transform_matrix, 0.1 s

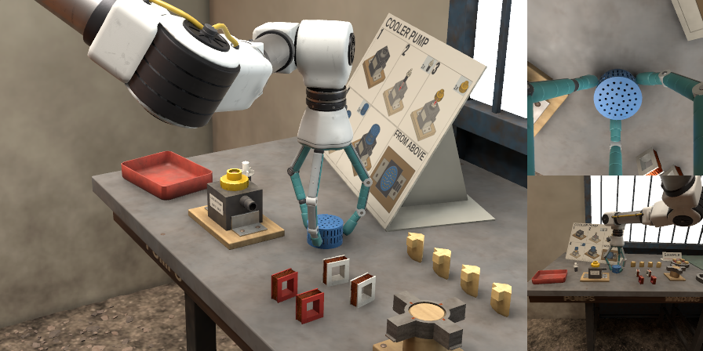R 525 -350 19, 0 0 -100, 6 -100 0, 55, tips 0 -31 197, 31 18 199, -30 18 199. Camera -300 -1288 609, 56 74 -37, 80 -60 0
matrix: 0.998 0.060 0.001 0.525 0.060 -0.998 -0.002 -0.350 0.001 0.002 -1.000 0.019; gripper: 0.055; thumb: 0.000 -0.031 0.197; index: 0.031 0.018 0.199; middle: -0.030 0.018 0.199

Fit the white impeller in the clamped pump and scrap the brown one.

matrix: 0.998 0.060 0.002 0.525 0.060 -0.998 -0.002 -0.350 0.002 0.002 -1.000 0.048; gripper: 0.067; thumb: 0.000 -0.039 0.199; index: 0.036 0.021 0.199; middle: -0.035 0.021 0.199
